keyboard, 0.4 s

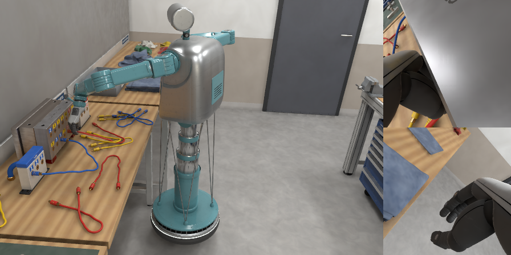R -23 680 2354, 0 100 0, 7 0 100, 28, tips 15 26 124, 21 68 126, 4 68 125. L -581 841 1561, -6 99 16, 5 -16 99, 2, tips 11 -34 124, 22 -51 126, 4 -51 126. Base. Camera 919, 2 45 89, 100 -4 0

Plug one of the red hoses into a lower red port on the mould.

R> x1 L> d3 r8 s1 k1 x2 thumb -6 35 22 index 5 -32 16 middle -2 -23 8
